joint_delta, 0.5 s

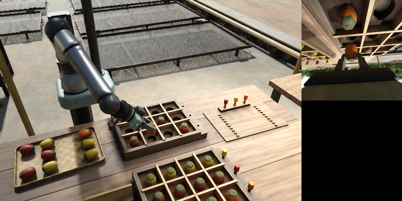R joints 8 40 25 93 40 47 75, 596 251 112, 2 71 -71, -100 2 0, 36. Torso joints 467. Base. Camera 1307 -20 802, -75 29 -59, 37 93 -1

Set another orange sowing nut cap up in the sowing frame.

R498548500508506460461494 B500500500
